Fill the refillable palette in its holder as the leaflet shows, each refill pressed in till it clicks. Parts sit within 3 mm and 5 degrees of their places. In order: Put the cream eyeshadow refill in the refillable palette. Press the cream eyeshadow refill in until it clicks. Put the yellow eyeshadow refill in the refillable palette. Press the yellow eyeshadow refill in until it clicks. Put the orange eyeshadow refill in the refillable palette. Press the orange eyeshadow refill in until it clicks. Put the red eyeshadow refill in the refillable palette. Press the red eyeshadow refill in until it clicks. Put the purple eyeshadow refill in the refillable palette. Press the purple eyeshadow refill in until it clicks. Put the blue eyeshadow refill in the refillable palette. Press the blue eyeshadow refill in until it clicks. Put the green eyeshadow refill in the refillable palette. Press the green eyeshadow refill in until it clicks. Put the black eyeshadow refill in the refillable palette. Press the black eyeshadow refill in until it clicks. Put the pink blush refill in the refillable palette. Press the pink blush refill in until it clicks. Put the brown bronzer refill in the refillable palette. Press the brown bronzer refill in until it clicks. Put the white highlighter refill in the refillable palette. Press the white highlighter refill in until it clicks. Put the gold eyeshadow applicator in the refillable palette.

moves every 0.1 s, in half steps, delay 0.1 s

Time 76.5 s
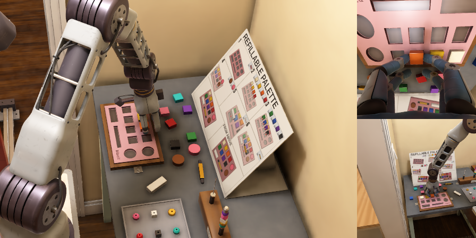C548 R500842552513599502479500598027t518478647i518521647m482520646r482481646e470700505

Ri500505501r500499500
Ri500505501
Ri500506501
Ri500506501
hold
R499498502i500507501
R499492502
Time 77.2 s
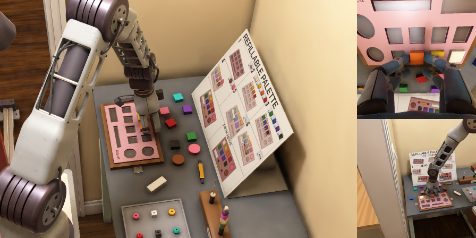C548 R500842552513599502479500598029t518477647i518522647m482521646r482479646e470700505

R500484497i500507501
R502480491
R505484481i500501500
R509494474i500496500m500501501r500499501
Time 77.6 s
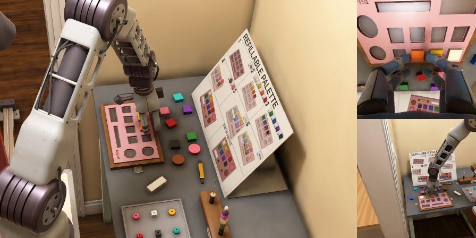C548 R500839552514599503479500598035t518477647i518528647m482521646r482479646e470698503

R508502475
R506508484i500496499m500502500r500498500
R504516493m500501500r500499500
R503520497i500498499
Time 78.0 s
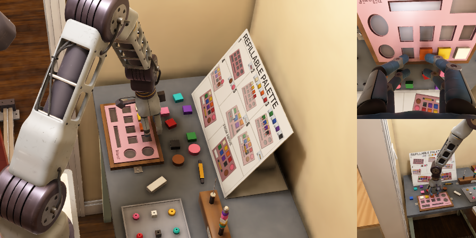C548 R502839547513599503479500598032t518477647i518525647m482522647r482478647e471697501

R501520498
R500524497500500500500
R500524497i500500502
Ri500502504
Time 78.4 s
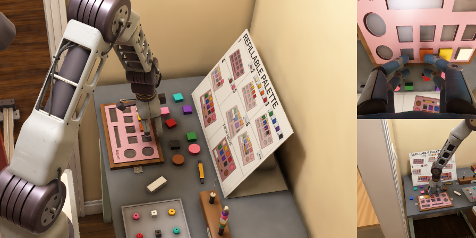C548 R502841547513599504479499598029t518477647i518522644m482523647r482477647e472698502

hold
Ri500503506
Ri500504506
R502512494
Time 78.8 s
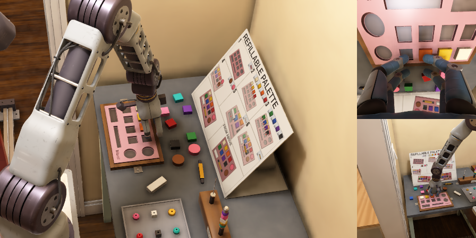C548 R502841548512599505479497598028t518477647i518521643m482523647r482477647e472698502

R504500495i500505506
R516484508494496498500t500497500i500509505m500503500r500497500
R536470525494488501500i500509504
R555466543495480503500i500504500
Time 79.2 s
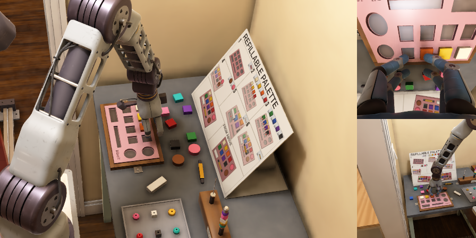C548 R503840548512599504478499598033t518476647i518525649m482523647r482477647e472697501

R569478555494476508500i500499497
R569500555494474511500i500497497
R557518544497472510500
R537524531498474509500i500499499
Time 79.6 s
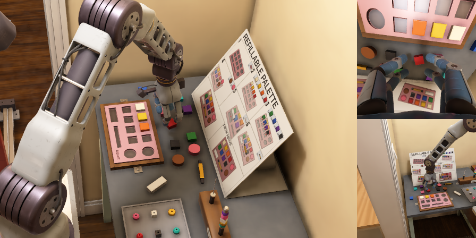C548 R515835558506600501463501593037t518474647i518527648m482526647r482474647e479702503

R520522517498478509500
R509514508498484506500
hold
hold
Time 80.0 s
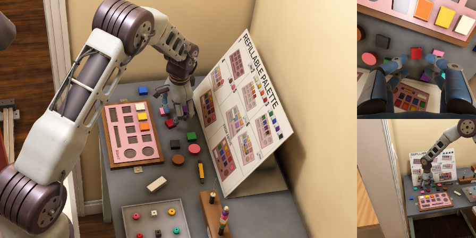C548 R521840562500600500449500586036t518474647i518526647m482526647r482474647e484710506

hold
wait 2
R497502500
hold
hold
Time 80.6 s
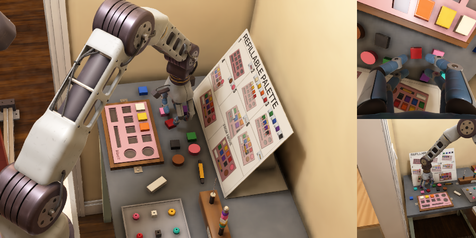C548 R520840562500600500448500586036t518474647i518526647m482526647r482474647e484710506

hold
R501510498
R501522498
R501528498
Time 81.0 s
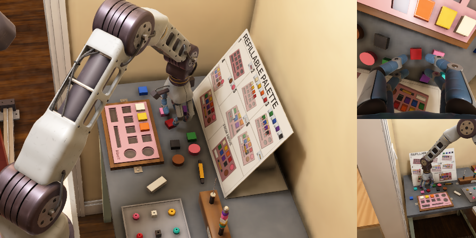C548 R520841562500600500448500586036t518474647i518526647m482526647r482474647e484710507

R500526500
R500520500
R500514500
R500508500
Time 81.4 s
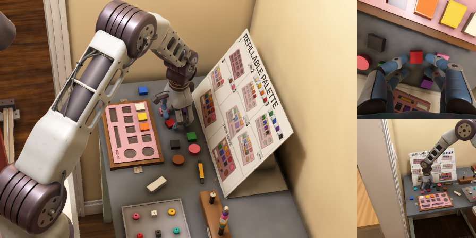C548 R520846562500600499448500586036t518474647i518526647m482526647r482474647e485713508

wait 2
Rt500502500i500498500m500498500r500502500
Rt500505500i500495500m500495500r500505500
Rt500505500i500495500
Rt500505500i500495500m500495500r500505500
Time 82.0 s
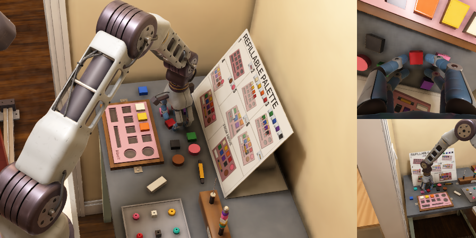C548 R520847562500600500448500586033t518476647i518524647m482524647r482476647e486714509

Rt500504499i500494499m500494499r500506499
Rt500514495i500480493m500481493r500519493
R500498500t500522490i500469485m500470486r500530486
R498488499t500520491i500472486m500477488r500523488
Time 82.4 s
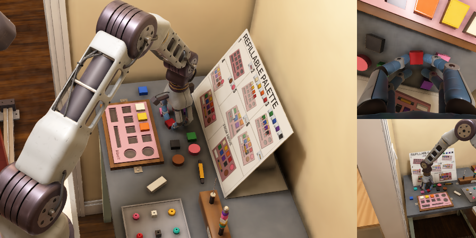C548 R520847562500600500448500586024t518480646i518520647m482515645r482485645e486714509

R495476496500502500500t500517493i500476490m500491496r500509496
R487460487501506498500t500513496i500482494m500497500r500503500
R478450477501512496500t500510497i500485495m500500501r500500501
R462452461502516494500t500508497i500488496m500502501r500498501
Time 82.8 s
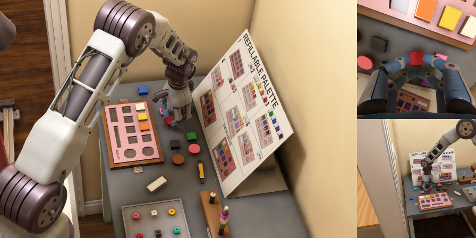C548 R519842561500600500450500586022t518481646i518519646m482506642r482494642e484710507

R452466448502520491500t500507498i500491497m500504501r500496501
R446482440502522491500t500505499i500493498m500506502r500494502
R445496441504522493500t500504499i500494498m500506502r500494502
R453508450504522493500i500495499m500506502r500494502
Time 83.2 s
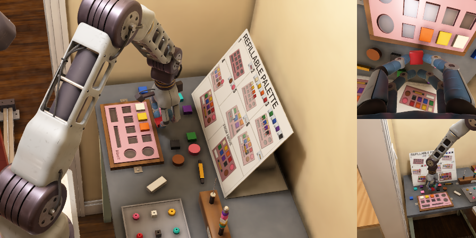C548 R511835551506600501462501592024t518480647i518520647m482510643r482490643e476698500

R464514462504522493500t500504499i500496499
R478518479502518494500m500503501r500497501
R488514490502514494500i500494498m500500501r500500501
R497510497501510496500t500505498m500499500r500501500
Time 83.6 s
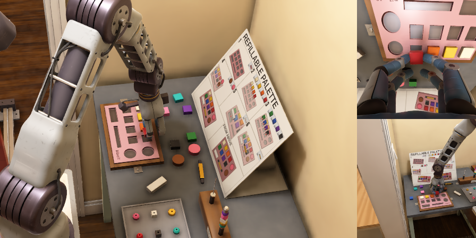C548 R503837543512599503476500597025t518480647i518521647m482515645r482485645e472694498

hold
Rt500504499i500495499
Rm500501500r500499500
Rt500505499i500493499m500499500r500501500
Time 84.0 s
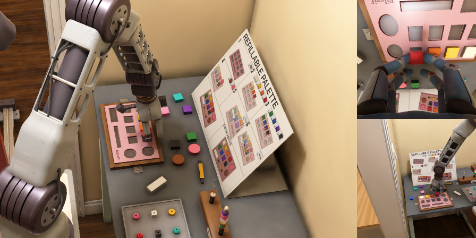C548 R503838542514599503480500598025t518480647i518521647m482514645r482485645e471695498

R500506500500498500500i500493498
R500514500500496500500t500504499i500494498m500501500r500499500
R501516498t500503499i500495498
R501514498i500496499m500503501r500497501
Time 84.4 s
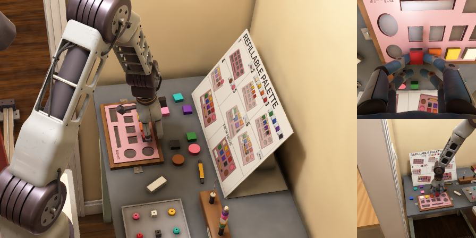C548 R503840542514599503478500598024t518480647i518521647m482514645r482485645e472695499

R500510500t500502499
R497506500
R496502499i500496499
R496502499i500498499
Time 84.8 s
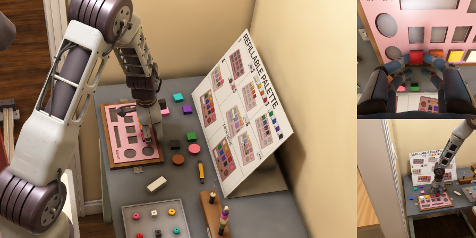C548 R502842542514599503478500598025t518480647i518521647m482517646r482483646e472697500

Rt500501500i500499500
Rt500499500i500501500
Rm500501500r500499500
Rt500499500i500502500
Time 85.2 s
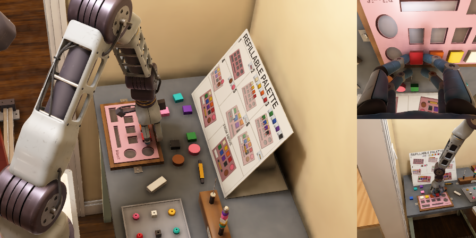C548 R502842542514599503478500598026t518479647i518521647m482517646r482483646e472697500

Rt500499500m500502500r500498500
Rt500497500i500505500m500504500r500496500
Rm500503500r500497500
Rt500499500i500506501
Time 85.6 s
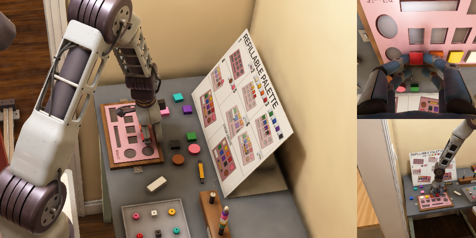C548 R502842542514599503478500598029t518477647i518521646m482519646r482481646e472697500

R499500502i500506501
Ri500507502
hold
Ri500508502
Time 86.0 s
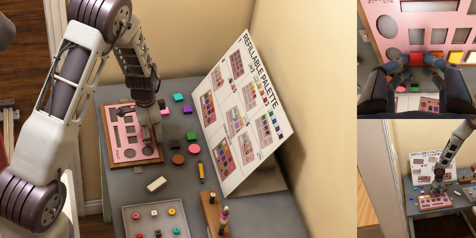C548 R502842542514599503478500598030t518476647i518522646m482521646r482479646e472697500

hold
Ri500509502
hold
R499494502i500510502
R500488500
R501482496i500510502
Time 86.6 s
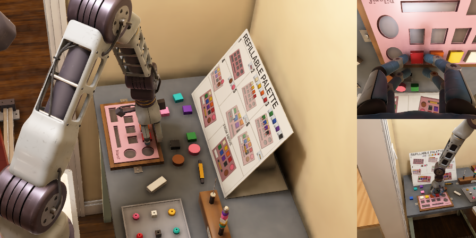C548 R502841542514599503478500598032t518476647i518524647m482521646r482479646e472696500

R505482488i500507501
R508488478i500499500m500502500r500498500
R510498472i500493499
R508506478i500491498
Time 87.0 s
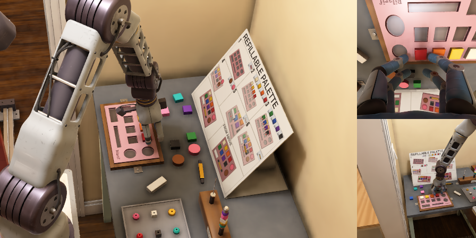C548 R503838539514599503478500598039t518476647i518531648m482521646r482479646e472694497

R505512488m500501500
R501518496
R501520498
R500522500
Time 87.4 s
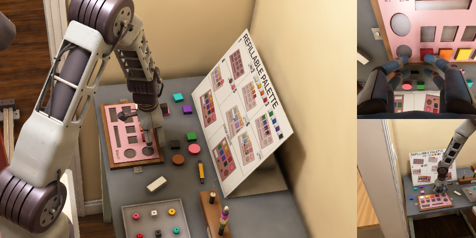C548 R504840537514599503478500598031t518476647i518523646m482523646r482478646e473694497

R500524497
Ri500501503
hold
Ri500503505
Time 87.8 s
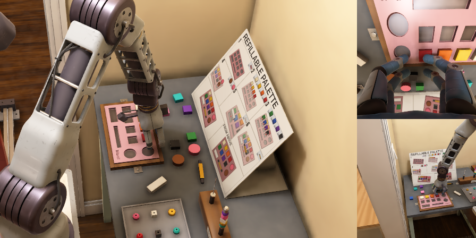C548 R504841537513599505479498598029t518476647i518521643m482523646r482478646e474695497

Ri500503506
R501516493i500504506
R503506497i500504506
R506494502t500499499i500507506m500502500r500498500
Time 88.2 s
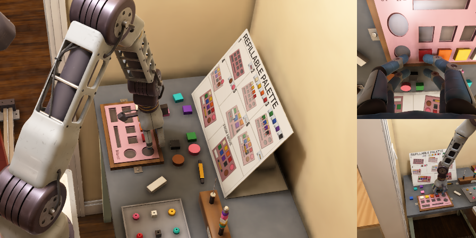C548 R504841537513599505479498598029t518476647i518521645m482523646r482478646e474695497

R518478522496500499500t500498499i500509505m500503500r500496500
R530464545497500500500i500509503m500503500r500497500
R540464567497502503500i500503499
R547472581498504506500i500498497
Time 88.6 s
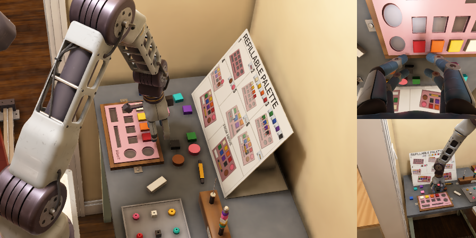C548 R508836543512599503479500598039t518475646i518530650m482525646r482475647e474694496

R551486586499504507500i500497497
R551494586499502507500i500498498
R549508585499502507500i500499499
R547516581499504507500
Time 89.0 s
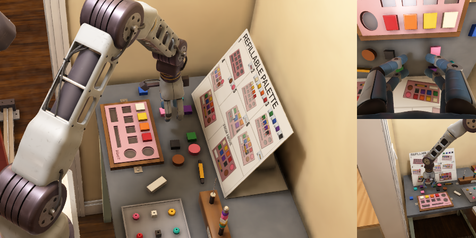C548 R518833561507600501481500598036t518474646i518526647m482526647r482474647e478701502

R537524565499504507500
R529526547499504507500
R517524527501502506500
R508520512500502503500
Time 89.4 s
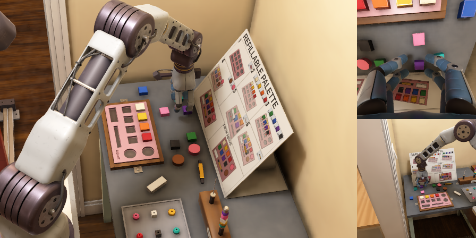C548 R525838573501600500484500599036t518474646i518526647m482526647r482474647e484715510

R503512503
hold
R500500500502500501500
hold
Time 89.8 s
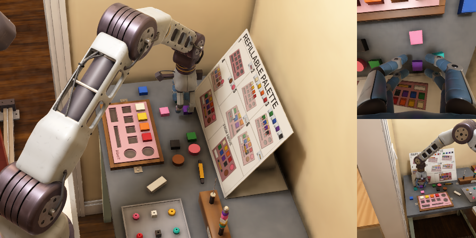C548 R525840574501600500484500599036t518474646i518526647m482526647r482474647e486718512

hold
R499510502
R500520503500498500500
R500528503
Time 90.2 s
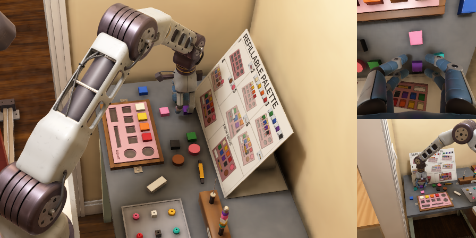C548 R525841574500600500484500599036t518474646i518526647m482526647r482474647e486718512

R499526502
R500522500
R500514500
hold
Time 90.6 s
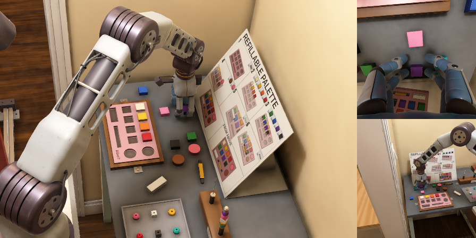C548 R525846574500600500483500599036t518474646i518526647m482526647r482474647e487722513

R500502500
Rt500501500i500498500m500498500r500502500
Rt500504500i500495500m500495500r500505500
Ri500495500
Rt500504500i500495500m500495500r500505500
Rt500500501i500498500m500499500r500501500
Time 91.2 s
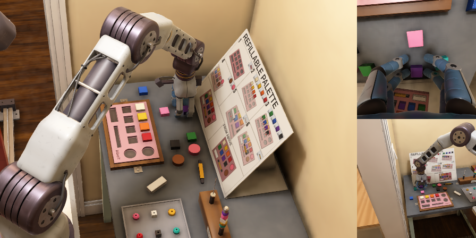C548 R525847574500600500484500599029t518477646i518522647m482522647r482478647e487722513

Rt500507498i500489496m500489496r500511496
Rt500515494i500477490m500476490r500524490
Rt500521491i500470485m500469485r500531485
R500498500t500513494i500481491m500472487r500528487
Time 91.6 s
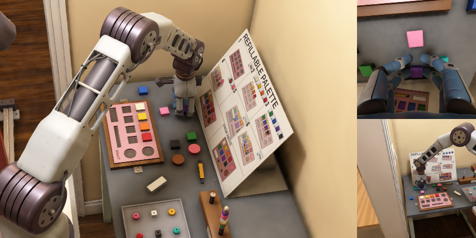C548 R525847574500600500484500599011t518485644i518512643m482520646r482481646e487722513

R498488499t500490505i500516507m500500501r500500501
R493474496t500489505i500518508
R479458488499500502500m500500501r500500501
R463448479t500496501i500507502
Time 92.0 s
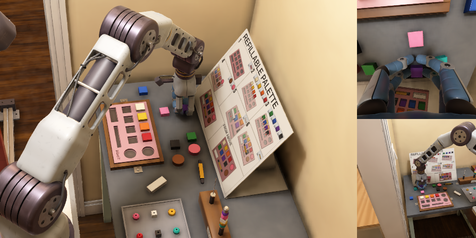C548 R525844574500600500484500599011t518485645i518512644m482521647r482479647e486720513

R443452468499498504500m500498500r500502500
R429462460498498506500m500497500r500503500
R419474454498498506500
R416482451499498507500m500496499
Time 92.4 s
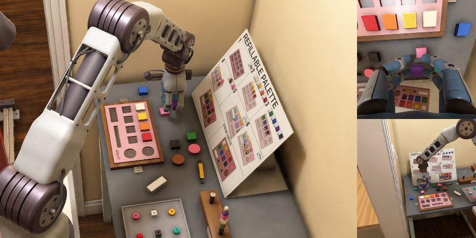C548 R514835568497600499483500598022t518481646i518519646m482521647r482479647e480709508

R416492451499498507500r500504499
R417500452498498509500
R419506454498498509500r500504498
R423512455498498509500m500496498r500505498
